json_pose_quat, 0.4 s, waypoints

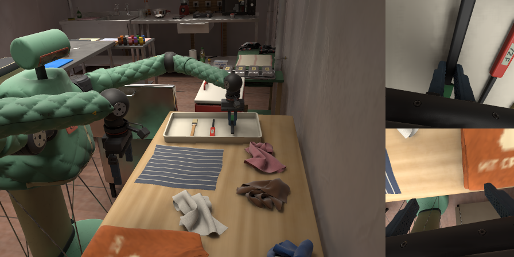R 497 -407 218, 0 0 -100, 0 -100 0, 110. L 836 250 49, 0 0 -100, -100 1 0, 15. Base. Camera 799 -1165 746, -10 88 -46, 99 9 -4
{"right": {"position": [0.497, -0.407, 0.218], "rotation": [0.001, -1.000, -0.001, 0.001], "gripper": 0.110}, "left": {"position": [0.836, 0.250, 0.049], "rotation": [0.002, 0.705, -0.709, 0.000], "gripper": 0.015}, "base": [0.000, 0.000, 0.000]}

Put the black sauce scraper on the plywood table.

{"right": {"position": [0.497, -0.406, 0.217]}, "left": {"position": [0.820, 0.209, 0.079], "rotation": [0.003, 0.705, -0.709, -0.001], "gripper": 0.010}}
